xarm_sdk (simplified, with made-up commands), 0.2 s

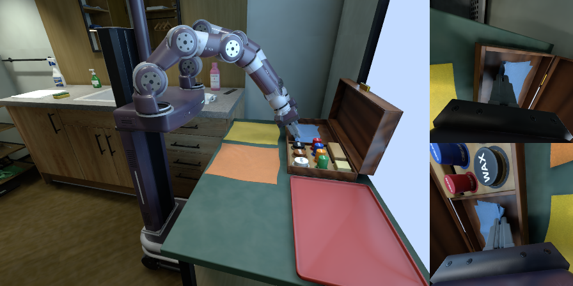R 580 85 34, 54 -2 -84, -84 2 -54, 3. L 587 256 31, 53 -2 -85, 85 -2 53, 2. Base. Camera 453 -807 431, -25 86 -45, 97 26 -4
right.set_servo_cartesian([580.1, 85.4, 33.9, -147.6, -0.2, -91.6])
right.set_gripper_position(29)
left.set_servo_cartesian([586.8, 256.3, 30.8, 148.3, 0.5, 88.5])
left.set_gripper_position(20)
base.move(0.0, 0.0, 0.0)

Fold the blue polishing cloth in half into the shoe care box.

right.set_servo_cartesian([580.1, 85.2, 34.2, -147.7, 0.3, -91.6])
right.set_gripper_position(183)
left.set_servo_cartesian([586.9, 257.1, 31.7, 148.3, 0.6, 88.5])
left.set_gripper_position(182)
base.move(0.0, -0.1, 0.0)
